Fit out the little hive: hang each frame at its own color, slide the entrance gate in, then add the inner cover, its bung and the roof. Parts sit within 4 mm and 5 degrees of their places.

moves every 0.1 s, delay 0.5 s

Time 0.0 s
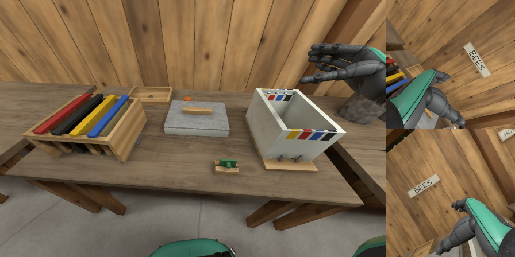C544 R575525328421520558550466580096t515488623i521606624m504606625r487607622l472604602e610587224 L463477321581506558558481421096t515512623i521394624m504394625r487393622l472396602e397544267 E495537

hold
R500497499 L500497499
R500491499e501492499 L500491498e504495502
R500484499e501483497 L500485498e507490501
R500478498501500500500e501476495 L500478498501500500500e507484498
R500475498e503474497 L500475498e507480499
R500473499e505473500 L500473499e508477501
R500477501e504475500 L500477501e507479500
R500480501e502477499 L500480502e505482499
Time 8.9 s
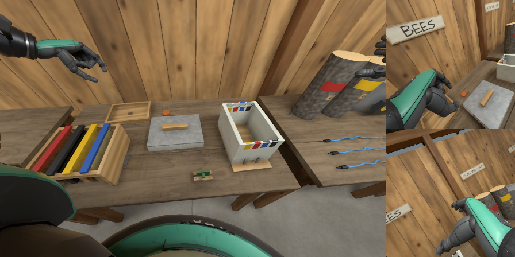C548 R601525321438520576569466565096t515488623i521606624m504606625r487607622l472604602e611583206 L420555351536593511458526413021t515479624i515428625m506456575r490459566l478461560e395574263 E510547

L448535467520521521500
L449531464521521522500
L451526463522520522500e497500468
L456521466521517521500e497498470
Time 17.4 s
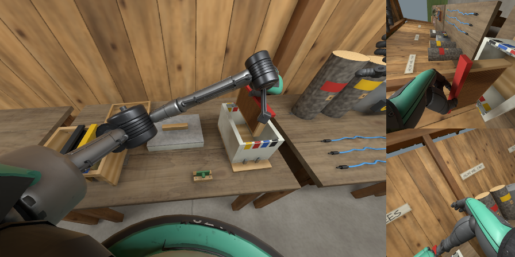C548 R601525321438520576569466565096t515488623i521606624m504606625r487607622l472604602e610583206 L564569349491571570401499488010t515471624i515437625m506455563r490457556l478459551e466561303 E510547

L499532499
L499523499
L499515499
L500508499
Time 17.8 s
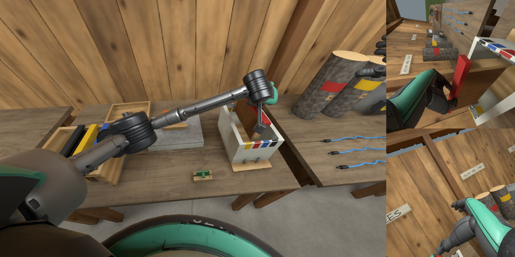C548 R601525321438520576569467565096t515488623i521606624m504606625r487607622l472604602e610583206 L565582349490571570401498488010t515471624i515437625m506455563r490457556l478459551e464568300 E510547

hold
hold
hold
hold
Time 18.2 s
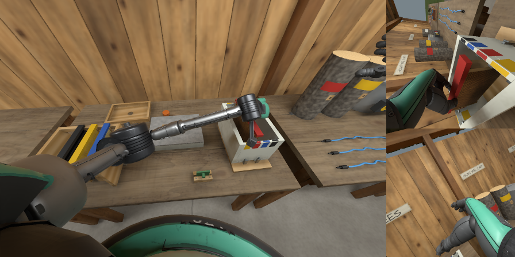C548 R601525321438520576569467565096t515488623i521606624m504606625r487607622l472604602e611583206 L565595349490571570401498488010t515471624i515437625m506455563r490457556l478459551e463572298 E510547

hold
hold
L500498500
hold
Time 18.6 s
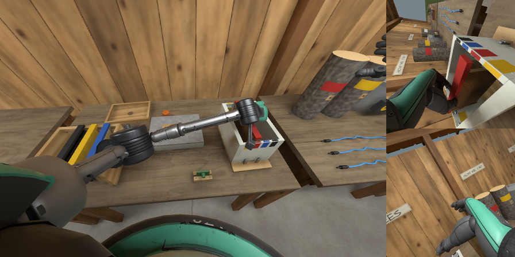C548 R601525321438520576569466565096t515488623i521606624m504606625r487607622l472604602e611583206 L565596349490571570401498488010t515471624i515437625m506455563r490457556l478459551e463572298 E510547

hold
hold
L499503500
L499507500501499501500
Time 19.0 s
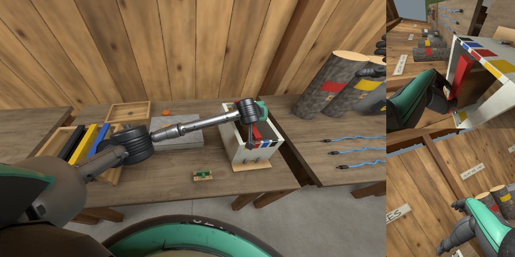C548 R601525321438520576569466565096t515488623i521606624m504606625r487607622l472604602e611583206 L565596349490571570401498488010t515471624i515437625m506455563r490457556l478459551e463572298 E510547

L499510500
L500509499
L500508499
L500507500t500485496i502513496
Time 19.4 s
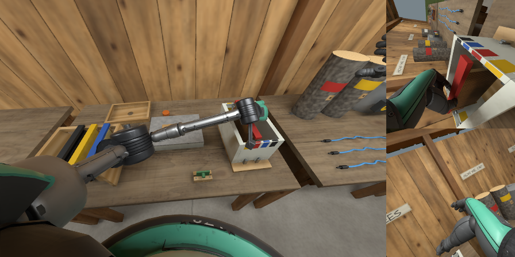C548 R601525321438520576569467565096t515488623i521606624m504606625r487607622l472604602e610583206 L565596349490571570401498488010t515471624i515437625m506455563r490457556l478459551e463572298 E510547

L500504500t500495499i501505499
L499501499t500501500i500499500
Lt500501500i500499500
Lt500502500i500499500
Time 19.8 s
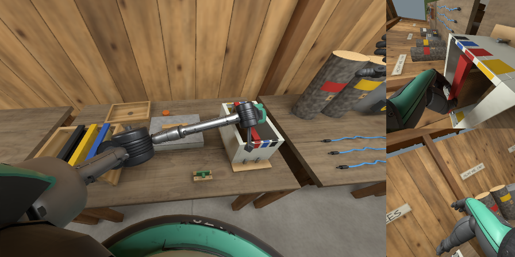C548 R601525321438520576569467565096t515488623i521606624m504606625r487607622l472604602e610583206 L565600349489570571401498487010t515471624i515437625m506455563r490457556l478459551e463574297 E510547

Lt500502500i500499500
L500500500
hold
hold
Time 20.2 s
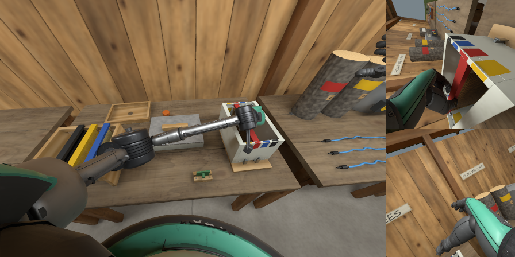C548 R601525321438520576569467565096t515488623i521606624m504606625r487607622l472604602e610583206 L564602349489570571401498487012t515472624i515435625m506455563r490457556l478459551e463574296 E510547

Li500499500m500501504r500500503l500500502
Lm500501506r500501504l500501503
Li500499500m500501504r500502507l501502506
Lm500500507
Lr500500503l500500503
Lm500500505r500500502l500500502
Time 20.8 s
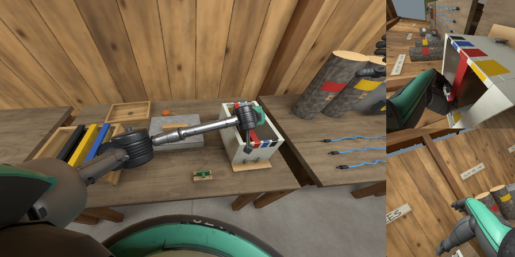C548 R601525321438520576569466565096t515488623i521606624m504606625r487607622l472604602e611583206 L565602349489570571401498487015t515474624i515433625m506455563r490457556l478459551e463574296 E510547

L500498500r500500502
L500491500
L499482500t500503500i500498500r500500502l501500501
L496471499499499500500t500504500i500496500e497488508
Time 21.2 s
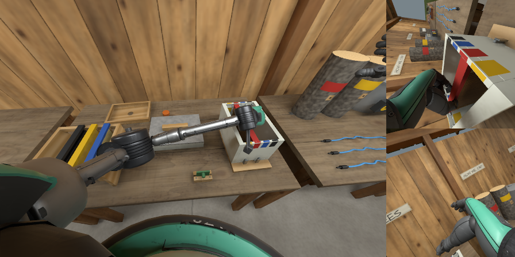C548 R601525321438520576569466565096t515488623i521606624m504606625r487607622l472604602e611583206 L565602349489570571401498487015t515474624i515432626m507457571r490459563l479461557e463574296 E510547

L490461499497497499500
L478453497493494499500
L465451495490492499500
L453455493489490499500
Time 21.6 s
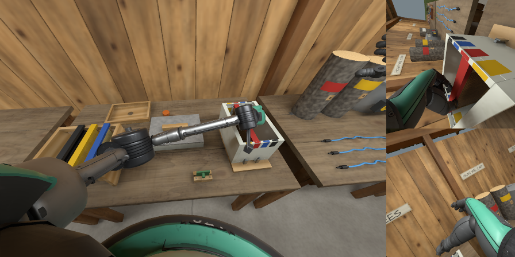C548 R601525321438520576569466565096t515488623i521606624m504606625r487607622l472604602e611583206 L565600349489570571401498487015t515474624i515432626m507457574r490459565l478461559e463574297 E510547

L445461492489490499500
L441467491490491499500
L438471490491492500500
L436476489491493500500
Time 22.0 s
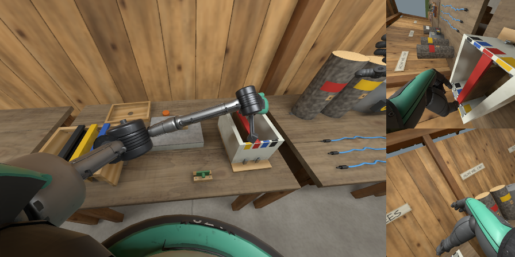C548 R601525321438520576569466565096t515488623i521606624m504606625r487607622l472604602e610583206 L557583348486575565402498481021t515478624i515428626m507457574r490459566l479461559e459568301 E510547

L436479489492493500500
L435482489493494500500
L433484489494496499500
L432487489495497499500
